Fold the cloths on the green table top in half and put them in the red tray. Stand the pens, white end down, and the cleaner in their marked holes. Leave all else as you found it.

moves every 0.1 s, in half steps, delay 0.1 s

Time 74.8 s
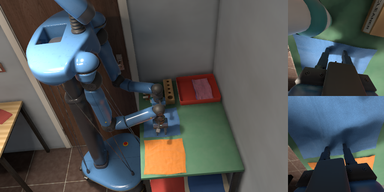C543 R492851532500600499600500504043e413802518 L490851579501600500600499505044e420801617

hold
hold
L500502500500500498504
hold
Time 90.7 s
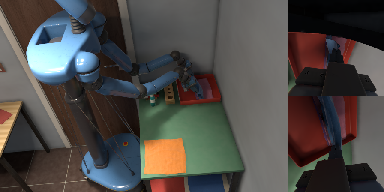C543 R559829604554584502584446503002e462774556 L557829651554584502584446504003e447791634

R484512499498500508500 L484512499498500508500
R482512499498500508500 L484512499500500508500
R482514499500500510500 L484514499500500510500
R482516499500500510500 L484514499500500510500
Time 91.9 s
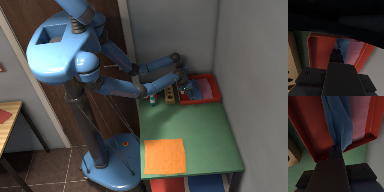C543 R547839603535594501594465504002e462774556 L545839651535594501593465504003e447791634

R482514499500500508500 L482514499498500508500
R484514499500500508500 L484514501498500508500
R484516499500500510500 L484516501500500510500
R484514499498500510500 L484516499500500510500
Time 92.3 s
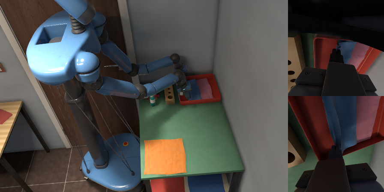C543 R544843603529596501596471504002e462774556 L542842651530596501595470504003e446792634

R484514499498500508500 L484514499500500508500
R484514501500500508500 L484514501500500508500
R486512498500500506500 L484512499500500508500
R488510498500500506500 L488510498500500506500
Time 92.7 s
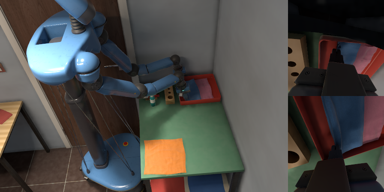C543 R540846603523597501597477504002e463773557 L538846650523597501597477504003e446792634

R490508498 L492506498500500504500
R496504500500500502500 L494504500
R498502500 L496502500498500502500
hold
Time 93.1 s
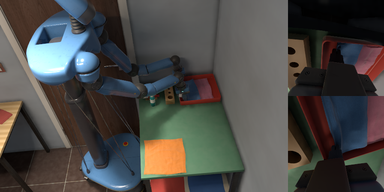C543 R539847603521598501598479504002e463773557 L537847650521598501598479504003e446792634

L500498500500500500500
hold
hold
R498500500500500500516 L500500500500500500515
hold
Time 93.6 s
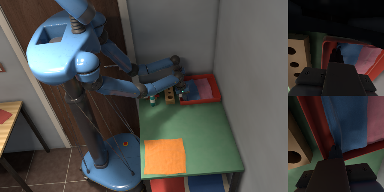C543 R539847603521598501598479504002e463773557 L537847650521598500598479504003e446792634

hold
hold
hold
hold
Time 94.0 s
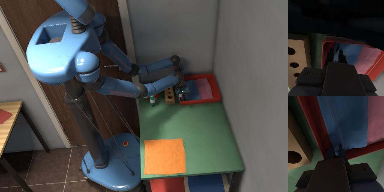C543 R539847603521598501598479504018e463773557 L537847650521598500598479504018e446792634

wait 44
R500498498 L500498500
R500494500 L500494500
R500490500500500502500 L500490500
R500486500 L500486500500500502500
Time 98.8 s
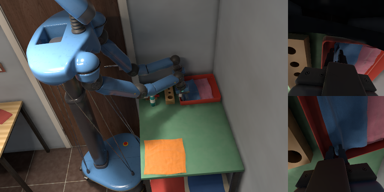C543 R539847603521598501598479504018e463773557 L537846650521598500598479504018e446792634

R500482500500500502500 L500482500
R500480500498500504500 L500480500500500504500
R500478500 L500478500
R500476500500500502500 L500478500500500504500
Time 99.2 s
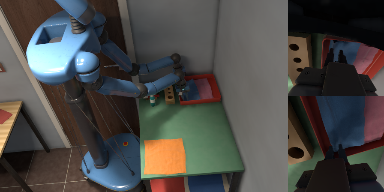C543 R539843603518598500598482504018e463773557 L537843650519598501598481504018e447791634

R500476498500500504507 L498476498500500504508
R500472494 L500472494
R500468490500500504515 L500470490500500504515
R500468486500500504500 L500466486
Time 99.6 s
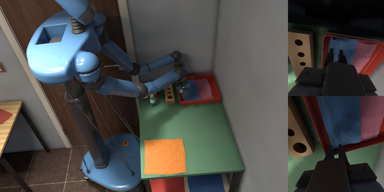C543 R539837602516599500599484504022e464773556 L537837649517599501599483504018e449790634

R502470486500500504511 L502468486500500504522
R500478488 L500478488
R500486492 L500486492
R500494496
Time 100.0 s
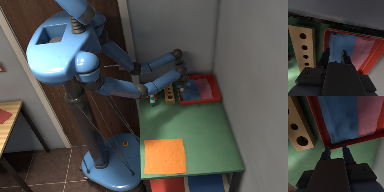C543 R539831599514599501599486504040e464773555 L537831647514599501599486504040e451789633

L500498500
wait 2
R500498494 L500498494
R500496486 L500496486
R499494474500500502500 L499492476500500502500
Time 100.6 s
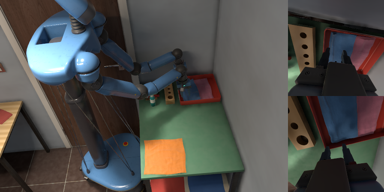C543 R539831599514599500599486504040e464774554 L537831646514599501599486504040e451789633

R499490462 L499490466500500502503
R498488452500500502500 L500488454
R498488442500500504503 L498488446498500502500
R498486436 L498486440
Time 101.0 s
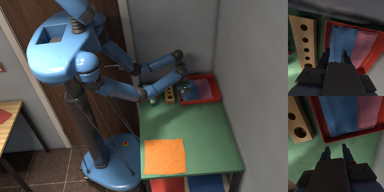C543 R539829591513599500599487504040e463777550 L537829639513599501599487504040e452789630

R498486430498500502500 L498486434500500502500
R497488426498500504500 L498486430500500504500
R497486424 L497486428
R497488422500500502500 L495488426500500502500
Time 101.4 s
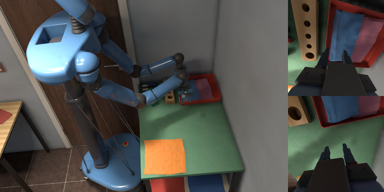C543 R538826576510599500599490504043e461782542 L536826625511599500599489504043e453788625

R495490422500500502500 L493490426500500502503
R493494424 L493492428
R493496426 L493496428498500502500
R489498426 L489498428498500504500
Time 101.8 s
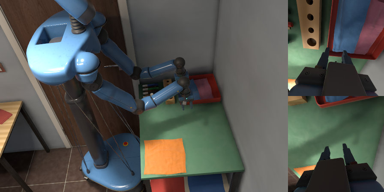C543 R537824559509600501599491504043e458786534 L535824609510599501599490504043e453788619

R485500424 L485498428
R481500421 L481500423500502502500
R475500417498502502500 L477502417
R469502413 L471502413500500502500
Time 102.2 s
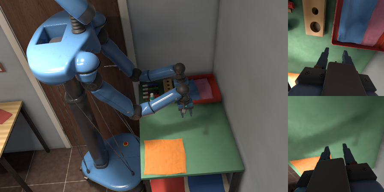C543 R534824542509600501599491504043e454790527 L532824592508600500600492504046e453787612

R465504409500502500500 L467502409
R461504407 L465502407498502502500
R459504409 L463504407
R459506411 L461506409500502502500
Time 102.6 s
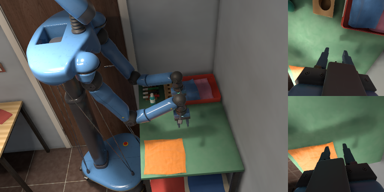C543 R527825522509600500600491503043e447794519 L525825572506600500600494503046e451787604

R459506411 L459506411
R459506415498502500500 L461506415498502502500
R459506419 L461506419
R461506427500502500500 L463506427500500502500
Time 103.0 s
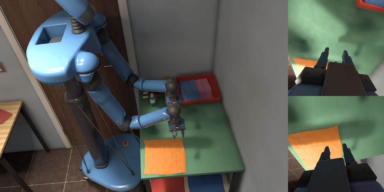C543 R517826503509600500600491503043e439797513 L516826553505600500600495502046e448785596

R466506433 L466506433500500504500
R466510437500502502500 L468508435
R466512437 L468510437498502502500
R466514439498502504500 L466514441
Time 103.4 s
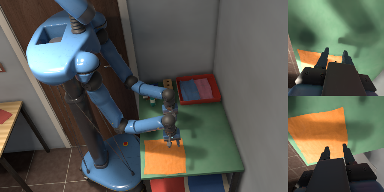C543 R509828488509600501600491501043e433799510 L509828537503600500600497502046e447783589

R464516441498502506500 L466516441500502502500
R464518443498500506500 L466518443
R466520447498500506500 L468520445498500502500
R470522453498502506500 L470522453498500502500
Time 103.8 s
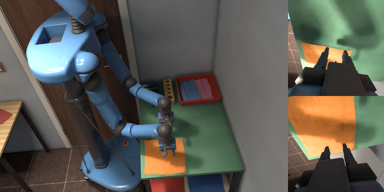C543 R501831475505600500600495501043e430799507 L501831525502600500600498501046e445780582

R473524459500502506500 L475524461500502502500
R479524469500500504500 L481524471
R485524479498500504500 L487522476
R490526486498500502500 L492526486
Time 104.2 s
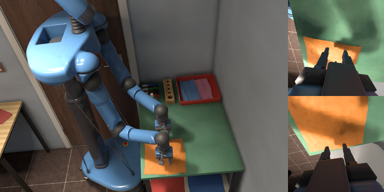C543 R496837466501600500600499500043e429799505 L496837515501600500600499500046e444777577

R494528492 L494528492
R496530496 L496530496
R496530498 L498530496
R498528498 L498528496
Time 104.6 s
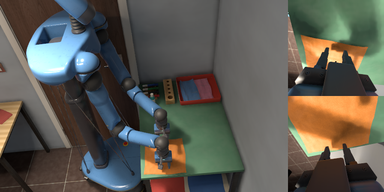C543 R494843463500600500600500500043e428800506 L494843513500600500600500500046e444776575

R500524498 L498524498
R500518498 L500520500
R500516500 L500516500
R500514500 L500512500
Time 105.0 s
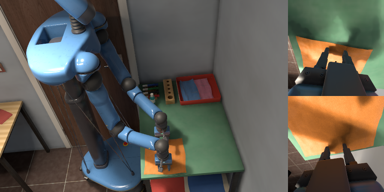C543 R494849463500600500600500500043e427800506 L494849513500600500600500500046e445775574

R500510500 L500510500
R500506500 L500508500
R498506500 L500504500
L500502500
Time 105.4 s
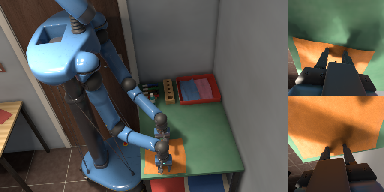C543 R494851463500600500600500500043e427800506 L494851513500600500600500500046e445774574

L500502500500500500497
L500500500500500500509
R500502500500500500503
hold
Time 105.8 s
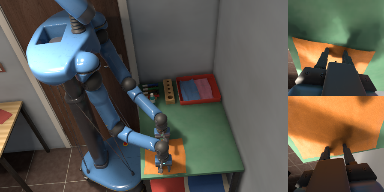C543 R494851463500600499600500500043e426800506 L494851513500600500600500500046e445774573

hold
hold
R498502500500500500497
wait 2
R498502500502500500496
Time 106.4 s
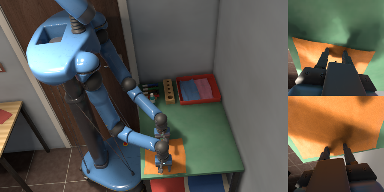C543 R494851463500600499600500500046e426800506 L494851513500600500600500500045e445774574

R498502500502500500509
R500502500500500500500 L500502500
hold
hold
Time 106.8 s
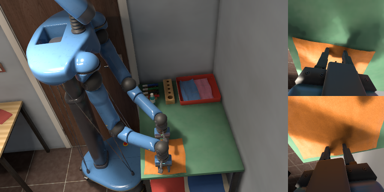C543 R493851463500600500600500500042e426800506 L494851513501600500600499500045e445774573

hold
L500502500
hold
hold
R500502500500500500493 L500502500500500500493
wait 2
R500502500500500500504 L500502500500500500504
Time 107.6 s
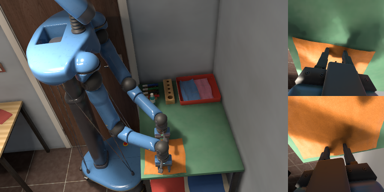C543 R494851463500600499600500500045e426800506 L494851513500600500600500500045e445774573

hold
hold
R500502500500500500494 L500502500498500500494
hold
R500502502502500500493 L500502500500500500500
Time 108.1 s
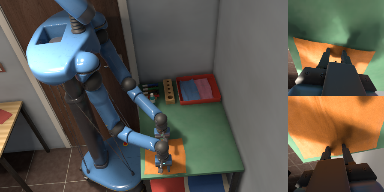C543 R494851463500600499600500500038e426800506 L494851513500600500600500500038e445774574

hold
R502502500500500500500
hold
R502502500500500500493 L500502500500500500493
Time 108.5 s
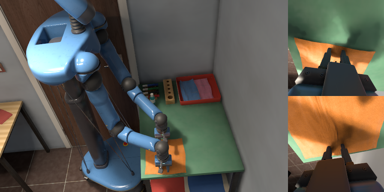C543 R493851463500600500600500500032e427800506 L494851513500600500600500500032e445774574

hold
R500502500
hold
R500502500500500500494 L502502500500500500493
hold
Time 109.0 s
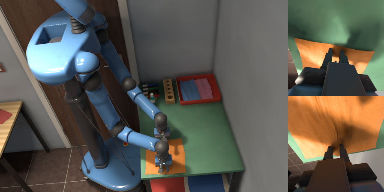C543 R494851463500600499600500500025e427800506 L494851513500600500600500500025e445774574

hold
hold
R500502500500500500493 L500502500500500500494
hold
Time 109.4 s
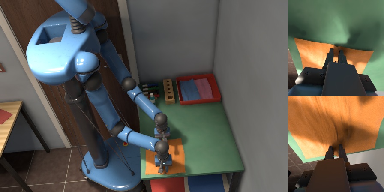C543 R494851463500600499600500500013e427800506 L494851513500600500600500500013e445774573

hold
hold
R502502500500500500495 L500502502500500500495
hold
hold
